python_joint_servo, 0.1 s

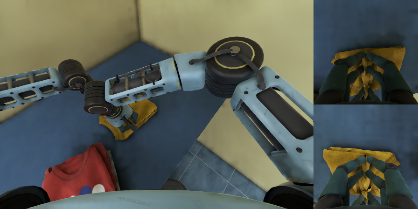R joints 95 -14 -107 84 87 -83 -40, 369 112 47, 18 -17 -97, -72 65 -25, 0, tips 19 -7 131, 19 9 131, -19 6 131, -19 -11 131. L joints 81 64 -94 119 -103 68 15, 449 203 46, 18 -17 -97, 72 -64 24, 0, tips 18 7 132, 19 -9 132, -19 -9 131, -19 8 130. Torso joints 648. Base. Head 0 56. Camera 125 2 535, 56 0 -83, 0 -100 0
right.servo_j([1.662, -0.241, -1.873, 1.472, 1.526, -1.449, -0.691])
right.gripper.move(0.000)
right.move_thumb(0.019, -0.007, 0.131)
right.move_index(0.019, 0.009, 0.131)
right.move_middle(-0.019, 0.006, 0.131)
right.move_ring(-0.019, -0.011, 0.131)
left.servo_j([1.421, 1.111, -1.647, 2.068, -1.794, 1.178, 0.261])
left.gripper.move(0.000)
left.move_thumb(0.018, 0.007, 0.132)
left.move_index(0.019, -0.009, 0.132)
left.move_middle(-0.019, -0.009, 0.131)
left.move_ring(-0.019, 0.008, 0.130)
torso.move(0.648)
base.move(0.000, 0.000, 0.000)
head.move(0.000, 0.979)

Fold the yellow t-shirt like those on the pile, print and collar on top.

right.servo_j([1.650, -0.251, -1.886, 1.469, 1.509, -1.444, -0.680])
right.move_thumb(0.019, 0.022, 0.112)
right.move_index(0.019, -0.031, 0.100)
right.move_middle(-0.019, -0.032, 0.100)
right.move_ring(-0.019, 0.030, 0.101)
left.servo_j([1.412, 1.117, -1.664, 2.073, -1.819, 1.148, 0.268])
left.move_thumb(0.018, -0.024, 0.111)
left.move_index(0.019, 0.033, 0.099)
left.move_middle(-0.019, 0.030, 0.101)
left.move_ring(-0.019, -0.030, 0.101)
torso.move(0.649)
